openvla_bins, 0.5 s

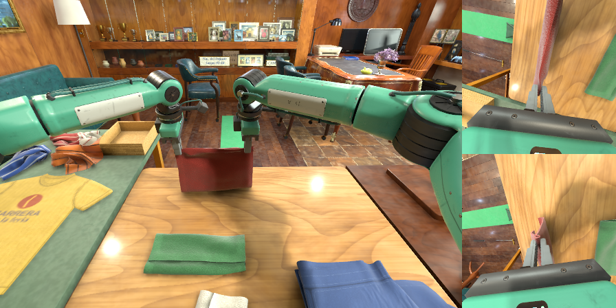R 53 -21 686, 1 72 69, 4 69 -72, 8. L -168 -14 674, -1 72 70, 4 69 -72, 7. Base. Head 0 32. Camera 1325, 0 -85 -53

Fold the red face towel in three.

128 93 154 138 127 128 14 128 92 156 139 127 129 16 128 128 128 128 128
